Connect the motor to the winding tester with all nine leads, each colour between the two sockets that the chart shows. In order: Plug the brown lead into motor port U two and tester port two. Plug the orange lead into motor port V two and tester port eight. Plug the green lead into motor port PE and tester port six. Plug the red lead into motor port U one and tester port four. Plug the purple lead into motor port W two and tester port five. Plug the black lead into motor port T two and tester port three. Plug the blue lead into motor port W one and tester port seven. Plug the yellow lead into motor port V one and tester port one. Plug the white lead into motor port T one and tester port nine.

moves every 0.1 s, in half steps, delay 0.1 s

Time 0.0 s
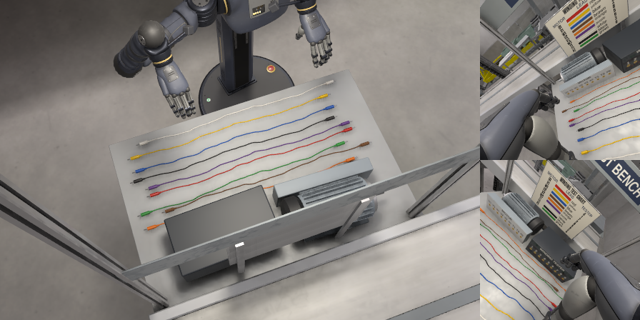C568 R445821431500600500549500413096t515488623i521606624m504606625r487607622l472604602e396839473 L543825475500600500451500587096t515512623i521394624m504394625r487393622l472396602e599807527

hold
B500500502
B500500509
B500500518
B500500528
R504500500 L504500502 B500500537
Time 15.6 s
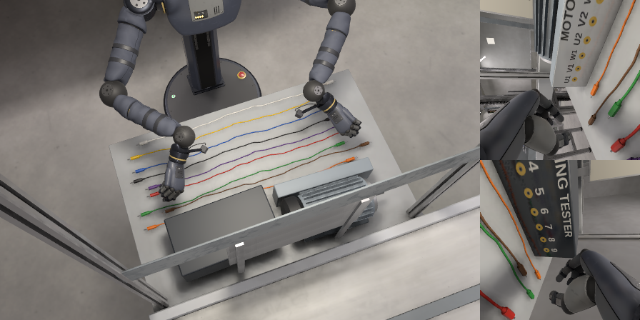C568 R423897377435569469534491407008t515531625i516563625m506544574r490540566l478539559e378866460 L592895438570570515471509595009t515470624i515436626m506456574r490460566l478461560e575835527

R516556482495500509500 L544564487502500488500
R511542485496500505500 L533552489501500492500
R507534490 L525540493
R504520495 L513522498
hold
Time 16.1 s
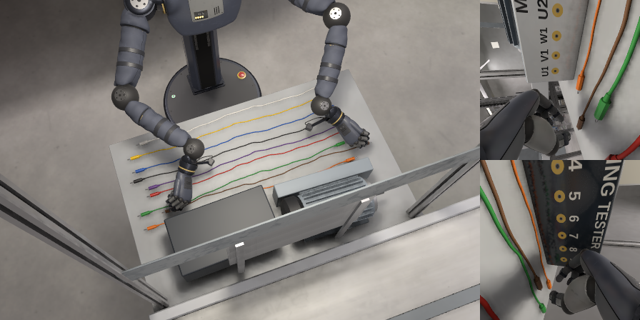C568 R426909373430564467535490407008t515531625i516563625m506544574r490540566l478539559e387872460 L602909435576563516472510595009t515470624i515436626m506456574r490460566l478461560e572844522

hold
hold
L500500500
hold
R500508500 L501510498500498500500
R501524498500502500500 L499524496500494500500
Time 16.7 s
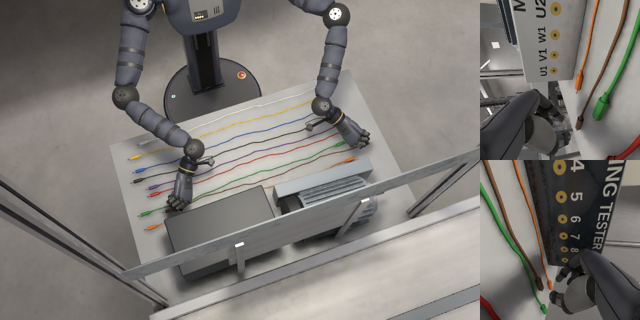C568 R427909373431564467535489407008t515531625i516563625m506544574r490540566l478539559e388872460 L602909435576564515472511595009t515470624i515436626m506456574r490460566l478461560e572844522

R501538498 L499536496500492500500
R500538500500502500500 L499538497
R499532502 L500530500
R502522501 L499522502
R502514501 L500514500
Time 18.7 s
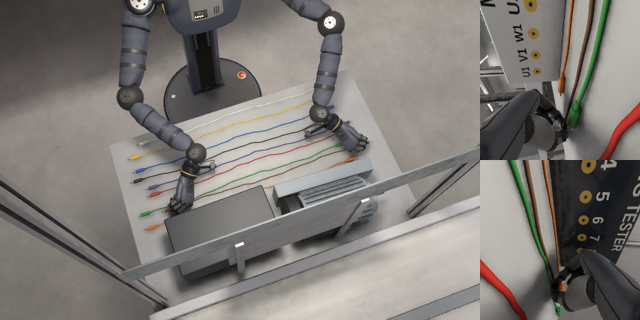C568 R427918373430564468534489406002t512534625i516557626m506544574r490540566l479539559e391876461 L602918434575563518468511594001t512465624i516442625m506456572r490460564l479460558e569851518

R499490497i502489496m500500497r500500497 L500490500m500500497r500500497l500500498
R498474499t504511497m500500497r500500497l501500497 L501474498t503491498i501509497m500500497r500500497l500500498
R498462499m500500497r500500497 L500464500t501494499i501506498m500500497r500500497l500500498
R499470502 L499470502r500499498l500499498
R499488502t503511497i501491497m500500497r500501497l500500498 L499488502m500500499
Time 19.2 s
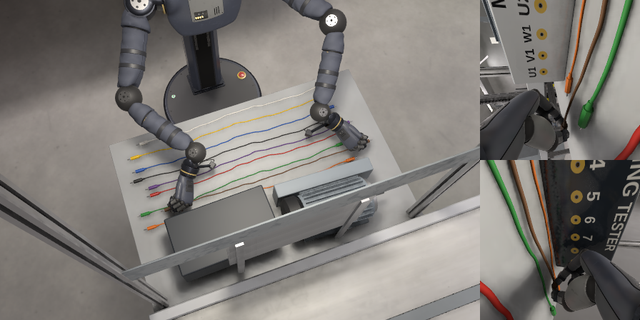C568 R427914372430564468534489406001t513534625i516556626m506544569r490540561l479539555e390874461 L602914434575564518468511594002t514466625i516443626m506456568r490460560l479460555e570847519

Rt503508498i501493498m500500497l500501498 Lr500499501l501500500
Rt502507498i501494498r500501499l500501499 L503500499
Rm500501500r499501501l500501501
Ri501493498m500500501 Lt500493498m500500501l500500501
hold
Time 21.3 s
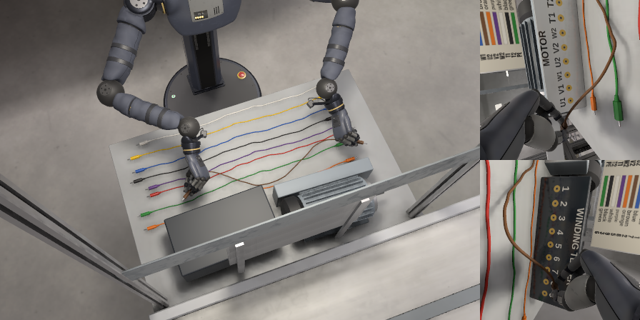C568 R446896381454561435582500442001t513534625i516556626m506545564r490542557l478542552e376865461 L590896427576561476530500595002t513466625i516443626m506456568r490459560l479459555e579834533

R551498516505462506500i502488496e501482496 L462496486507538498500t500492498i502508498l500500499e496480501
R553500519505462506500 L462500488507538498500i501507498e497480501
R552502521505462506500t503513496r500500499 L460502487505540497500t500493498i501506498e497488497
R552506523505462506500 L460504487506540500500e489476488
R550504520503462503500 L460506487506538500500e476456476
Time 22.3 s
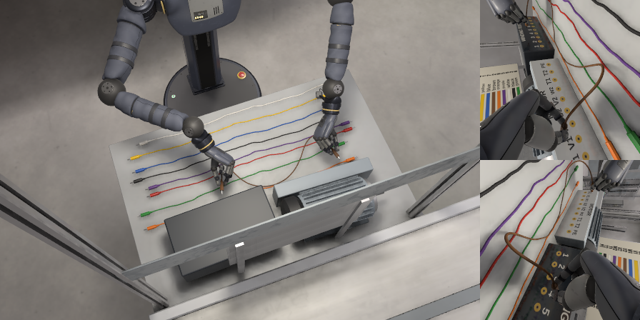C568 R473897390496564423599510503001t512534625i516556626m506545563r490543556l478541551e380859458 L570897419550563440582490557002t512466625i516443626m506456568r490459560l478459555e571819526

R533518508503472503500 L480520491507528498500
R540526506505466506500 L475526486507534498500
R541528503503474503500 L474528481504528499500e491532476
R535528501501482503500 L478530483504518501500e496540480
R520520502 L488520490502510501500
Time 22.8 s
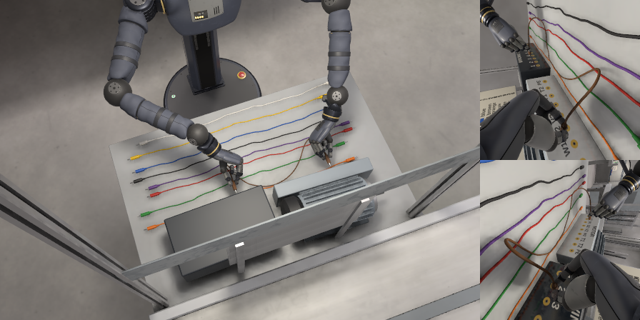C568 R483902392512566425595513527001t512534625i516556626m506545563r490543556l478541551e386857456 L564902415535566433593486535002t512466625i516443626m506456568r490459560l478459555e568823520

hold
L498498499498500499500
L497498501
R500500500
hold
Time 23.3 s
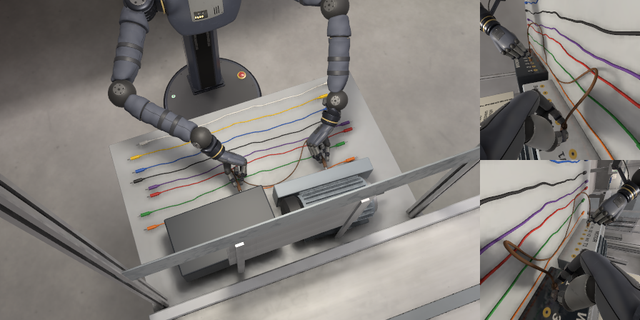C568 R486905392514566426594514530001t512534625i516556626m506545563r490543556l478541551e388858456 L562905414532566432594486531002t512466625i516443626m506456568r490459560l478459555e568827519

hold
R500500500
hold
hold
R505508491496494499500 L503508490498498499500
R507516485494490498500 L507514485496496499500
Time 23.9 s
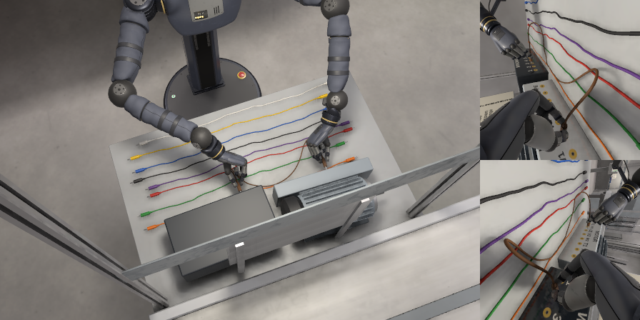C568 R486905392514566426594514531001t512534625i516556626m506545563r490543556l478541551e389858456 L562905413532566432594486531002t512466625i516443626m506456568r490459560l478459555e568826519

R505514485 L505514485496498499500
R504504489498498499500 L504504489
R502498492 L502500494e502512501
R499498496 L501496496e502508501
Le502506501
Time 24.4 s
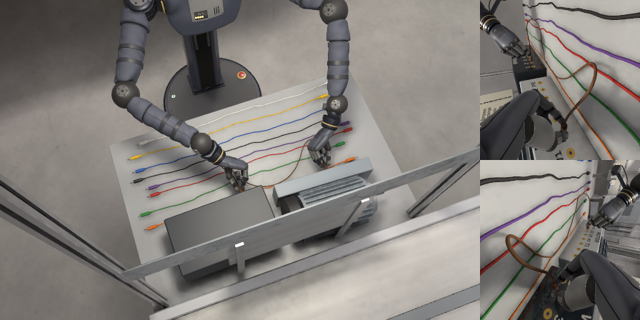C568 R487907389518564425593514534001t513534625i516556626m506545563r490543556l478541551e391860456 L563907410534564431593486533002t512466625i516443626m506456568r490459560l478459555e568831517

hold
R501500498t503511497i502489496
R501500498t502508498i501492497r500500501 L501500498
Rt502509498i501491497m500500501l501500501
Rt502507498i501493498m500500502r500499502l501500502 Lt502493498
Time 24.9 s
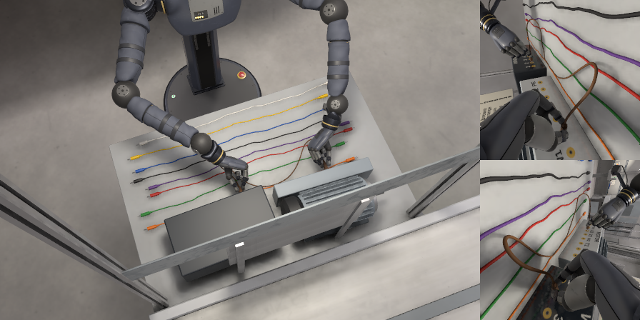C568 R488907388518563425593514534001t513534625i516556626m506545563r490543556l478541551e391860456 L564907410534564431593486533001t512466625i516443626m506456568r490459560l478459555e568832518

Rt502509497i501492497m500499503r500499502l501499502 Lt503491498i501507498
Rt502512496i502489496m500500501r500499501 Lt503490497i501509497m500500499r500499499l501500499
R501500498t502512497i502490496m500500499r500500499l500500499 Lt502489497m500500497r499499498l500499498
R501500496 L501500496r499499497
R502500492r500501498 L502500492i501510497m500500497l500499498e499508497
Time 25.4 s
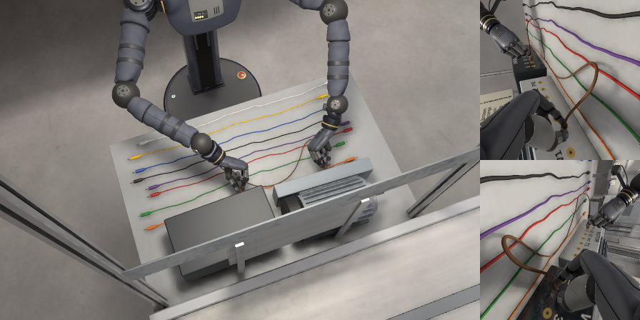C568 R488907388518564425593514534001t513534625i516555626m506545565r490542558l478541552e391860456 L564907410534564431593486533001t513465625i516443626m506456566r490458559l478459553e568832517

R505500491t502513496i501489496m500500499l500501499 L503500490m500499498r500499498e501512498
R506502489t502515496i502487496 L505500491t502488496i502511496l500500499e499510496
R503502490t502517495i503485495 L505502491t501486495i502513495l500500499e499508497
Rt502518494i503483493 Lt501484494i502515494m500500499r500500499
Rt501519493i502481492 Lt502482494i503516494
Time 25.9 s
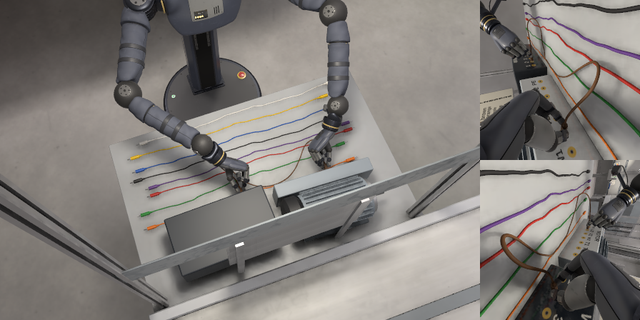C568 R488907387518564425593514534000t514535625i518556626m506545563r490543556l478542551e393860456 L564907409534564431593486533001t513466624i516444625m506455563r490457556l478458551e568833517

Rt502521493i502479491m500501499 Lt502480493i503517493
Rt503521492i504480491 Lt502479493i503518493
Rt502516495i503485494 Lt502484495i502514495
Rt501505498i501495498m500499500 Lt501495499i501505499
R499502497501500498500t500499500i500501500m500499501 L500502500t500501500i500499500
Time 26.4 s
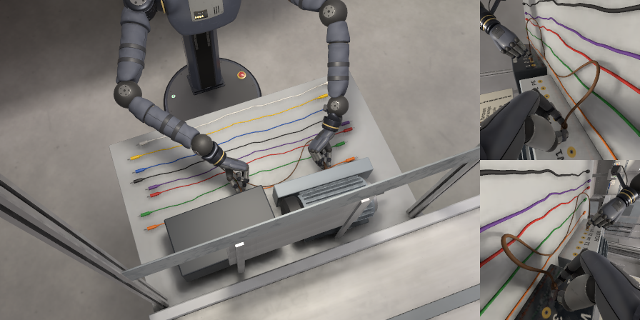C568 R488907387518564425593514534001t513535625i517555626m506546563r490543556l478542551e393860456 L564907409534564431593486533001t513465624i516443626m507455563r490457556l478458551e568834517

R496504505502500494500t500498500i499502500 L500506506499504504500t500502500i500498500
R490508512503500490500t500497500i499503500 L500508513495508509500t500503500i500497500
R491506516503500490500t500496500i499504500 L498506518494508511500
R493504515505500491500t501497499i499505499m500501503r500499502l501498502 L496502518496504511500
R495500509t501500500m500500505r500498506l500499503 Lt501500500i499498500m500500502r500501502l500501501
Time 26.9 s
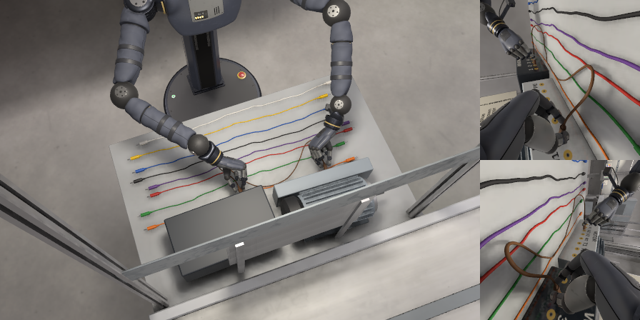C568 R487908389522564426594508534007t513530625i516559626m507545564r490543556l478542551e389862457 L563908411527564428595493529006t513469625i516440626m507455563r490457556l478458551e571837520

R497500501501500496500t502502500i500502500m500499504r500499505l501498506 L499502502499500502500m500501507r500502506l501502505
Rm500497505r500499503 L500500500t502499500m500501505r500501505l501501504
Ri500499500m500498504r500500502l500500503 Lm500503505r500501503l501502504
Rm500499504r500500502l500500502 Lm500501504r500500502l501502503
Rr500500502l500500502 Lm500501504r500500502
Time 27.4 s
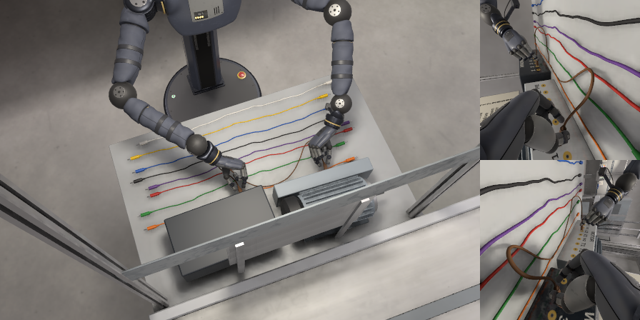C568 R487908390524564427594505534006t515531625i516562625m507542571r490541562l478540557e388863457 L563908412526564428596495529006t514468625i516438626m507457569r490459561l479461556e572838522

Rm500501502r500500502 L500500500r500500502l500500502
R500502500t500506499i501496500m499501502r500499503 Lt501494500i501507500m500499503r500501504l500499502
L499500502r500501503
R501502498t500505500i501496500 Lt501494500i501508500
R501500496t500504500i500496500 L501500498t500494500i501507499
R502498494t500498500i500496500 L502500492t500495498i501507498
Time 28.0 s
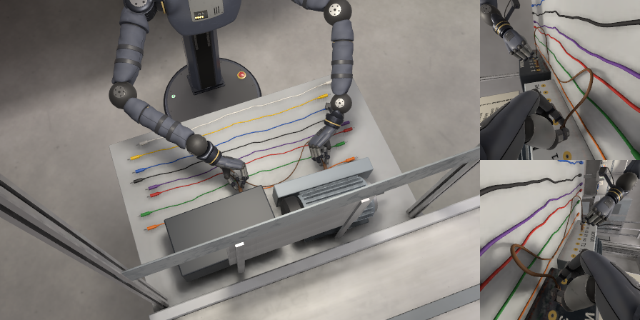C568 R487908390524564427594505534000t515536624i516558625m506543574r490540566l478539559e388863457 L563908412526564428596495529000t515464625i516444627m507457574r490460566l479461559e572838522

R503498490t500503499i500497499 L506498489t501487495i502514494m500500497r500499498l500500498
R505498485t500507497i501494497m501500498r500500498l501500499 L507498485t502476491i504524490r500500497l501500497
R505500483t499509497i500496498m501500497r500500497l501500498 L508498482t502474490i505525489m500500497
R504500480 L507500479m500500497r500500497l501499497
R505502478t498507498m500500497r500501498l500500498 L509500478i505525489m500500497r500500497
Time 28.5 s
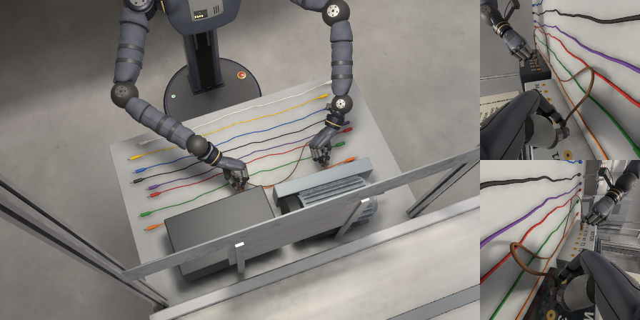C568 R487908389524564427594505535000t517537624i516556625m506543573r490540565l479540558e390864457 L564908411525564428596495529000t516462625i516447626m507457571r490460563l479461557e571839520

R505502477t498506498i501494498r500501498 L509502478m500500497l500500498
R505502478 L509502480m500500497r500500497l500500498
hold
Lm500500497r500499497l500499498
Rt496507498 L510502480
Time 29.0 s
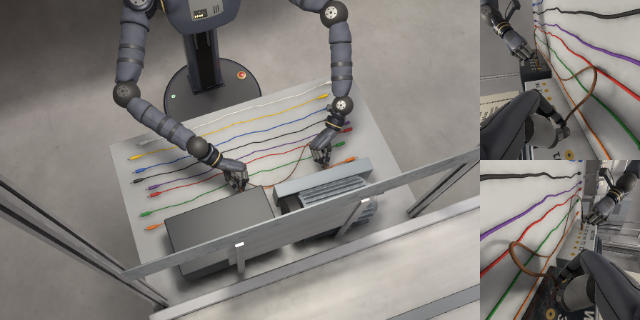C568 R487908388524565427594505535000t517536624i517556625m507544570r490541562l479540556e391864457 L564907410525565428596495528000t517463625i516447626m507456566r490460559l479460553e570839519

Lm500500497r500499498l500499498
hold
R504502489t498503499i500497499 L509502486t500477491i504521491m500499499
R501502498t501500500i500499500e490490499 L503502497t500489496i502509496m500500504r500500503l501501503
R498498508t500498500i500502500 L501498504t498502499i499493500m500500509r499499506l501502507
R494492513t500497500i500503500 L498490512t499506499i499490499m500500509r500501507
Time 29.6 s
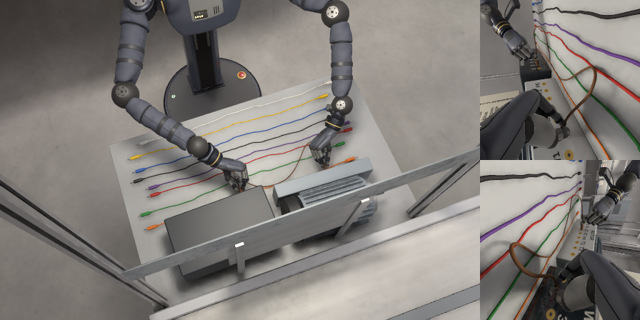C568 R487908388524564427594505535000t517536624i516557625m507544570r490541562l479540556e390863457 L564907410525564428596495529000t516463625i517446626m507456566r490459558l479460553e570839520

R492478518i500503500 L494478519t499507500i499491499m499500506
R491462522t499498500i499504500m500500502r500500501l500500501 L491464522t499506500r500501503l500500502
R492464518t499498500r500500502l500500502 L495464517t500502500i500498500m500500501r500500502l500500502
Rt498498500i499503500m500500502 L497482510m500500501
R500498500m500500502r500500502l500500502
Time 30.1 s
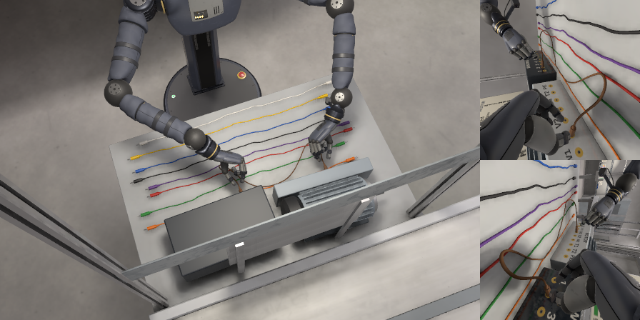C568 R486901393524564427594505534005t517532624i516561625m507544572r491541563l479539558e385859457 L562901414526564427595495529008t515469624i516437625m506456574r490460565l479461559e574833524

Rm500500502 L501502498
Rr500500502
Rr500499501
hold
R499498502 L498498499
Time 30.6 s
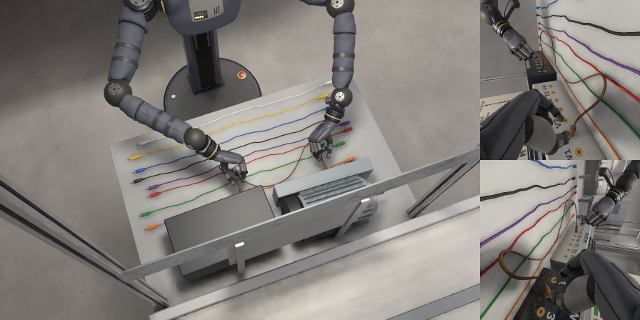C568 R486901392524564427594505534007t515531624i516562625m507544574r491540566l478539559e385859457 L562901414526564428596495529008t515469624i516437625m506456574r490460566l479461560e574832525

hold
hold
hold
R484494499500504500500t500499500i500501500 L503492509497488501500t500501500
R465488497500510500500 L510486516497476501500
R447484496499520497500 L513486519497468501500
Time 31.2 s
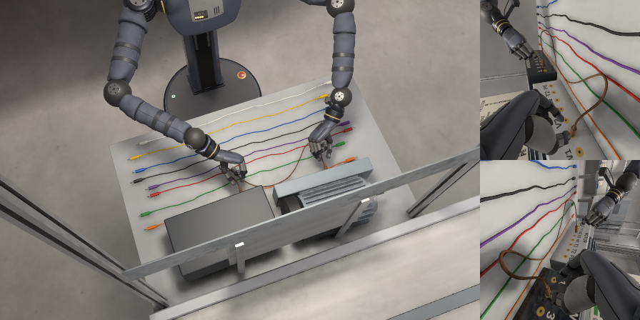C568 R484901392523564427594505533007t515531624i516563625m507544574r491540566l479539559e383859457 L563900415528564428595495532008t515469624i516437625m506456574r490460566l479461560e574831526

R435484494499526496500 L512488514497464501500i499500500
R431488487499530496500 L513492511497462501500
R429492480499530496500 L515494507495462503500
R431496474499532496500 L517496505495462503500
R429500471499532496500 L521496507496460501500e494490494
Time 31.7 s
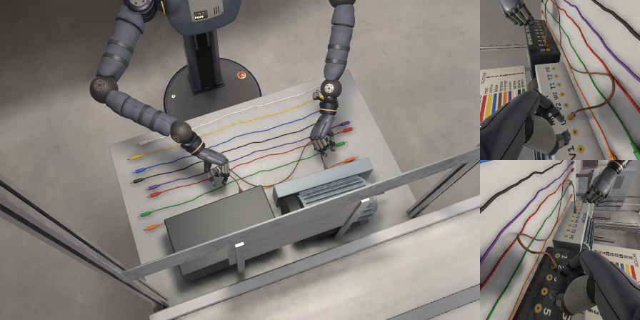C568 R467897389507563423599502511008t515530624i516563625m507544574r491540566l479539559e371859461 L567898419548562439579498561009t515470624i515437625m506456574r490460566l479461560e575825529

R431500472499532496500 L520498504497462501500e496502492
R430502469497532495500 L518500504497462501500e501516496
R432502468497532497500 L518500502496462501500e504530495
R432502468499532497500 L521500500496462501500e504540493
R432500470499532496500 L523504501497462503500e499534489
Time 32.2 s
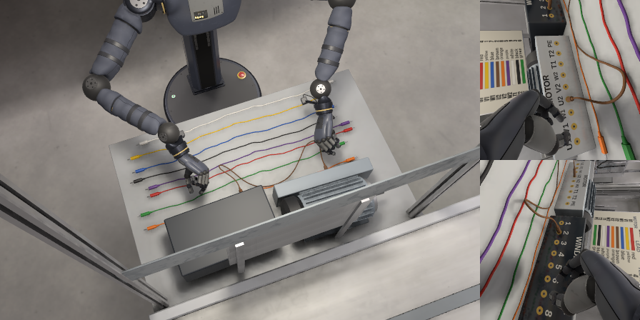C568 R448898381487562423598498482008t515530624i516563625m507544574r491540566l479539559e364863465 L573897420566562457553502585009t515470624i515437625m506456574r490460566l479461560e575827527

R430502469499530496500 L523504501497460503500e491522482
R431502468499532496500 L520504498496462501500
R429502467499532497500 L518508495496462501500
R432504468499532497500 L520512496496462501500
R434508464499532496500 L518514495496462501500
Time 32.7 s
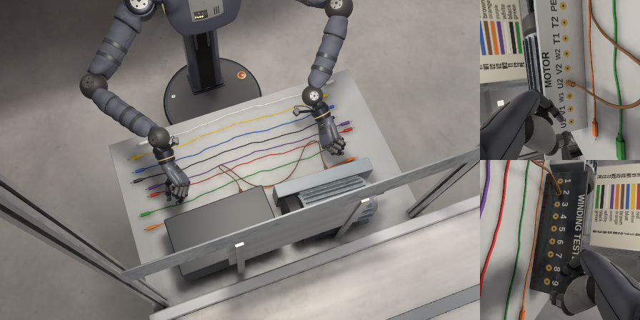C568 R429898373468563429589494454008t515530624i516563625m507544574r491540566l479539559e361865468 L579899421576562480520506598009t515470624i515437625m506456574r490460566l479461560e572833522

R441518460497530495500 L517514493496462501500
R449526455497530497500e522510490 L517516493497462501500e463518457
R464536455499526497500 L515518492497462503500
R475536459499522497500 L513520492496464501500
R483534467 L514530490498476499500
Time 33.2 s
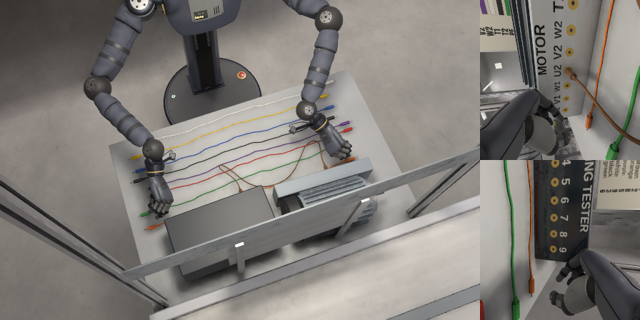C568 R413904362452564439573490432008t515530624i516563625m507544574r491540566l479539559e365868466 L584903420577564506485509598009t515470624i515437625m506456574r490460566l479461560e563839512

R489526476500504500500 L514534490500490500500
R493514487 L510522495
hold
hold
hold
